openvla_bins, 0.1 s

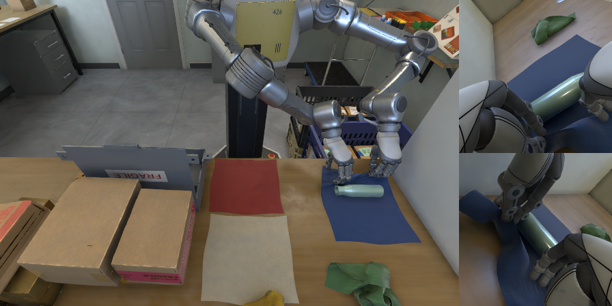R 397 73 882, 2 73 68, 36 63 -69, 51, tips 13 18 134, 25 85 136, 7 84 135, -11 85 131. L 510 63 839, 0 68 73, -4 -73 68, 0, tips 19 -51 131, 26 -63 135, 6 -59 133, -11 -58 131. Base. Camera 682, -1 -72 -69

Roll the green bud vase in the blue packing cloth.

128 128 128 128 128 128 106 128 133 128 128 127 128 128 128 128 128 127 128 128 128 128 128 128 128 0 128 128 128 128 128 128 128 128 128 128 128 128 128 128 128
